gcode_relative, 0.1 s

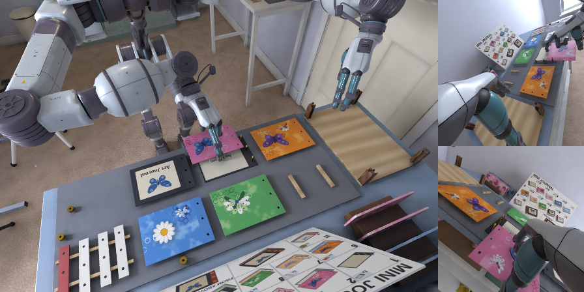R 645 72 813, 15 -1 -99, 99 6 14, 92, tips 18 -15 151, 30 52 80, 5 143 153. L 733 490 941, -1 0 -100, -72 69 0, 119, tips 22 14 152, 30 -130 154, 6 -130 154. Base. Camera 1129 -100 1449, -56 23 -80, 41 91 -3

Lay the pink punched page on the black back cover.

T1 G91 G1 X0.0 Y0.0 Z0.0 A0.0 B0.0 C0.0 S90.6
T1 M100 (thumb) 1.5 5.7 1.0
